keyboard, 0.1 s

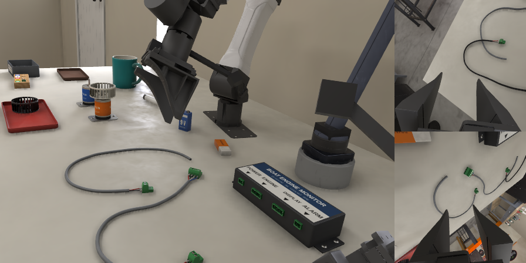R -26 213 630, -26 80 -54, 35 -45 -82, 53. L 71 191 183, -65 75 9, 60 44 67, 75. Camera 300, 3 36 93, 100 -8 0

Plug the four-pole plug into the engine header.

R> d6 f2 s10 i3 q5 j3 x4
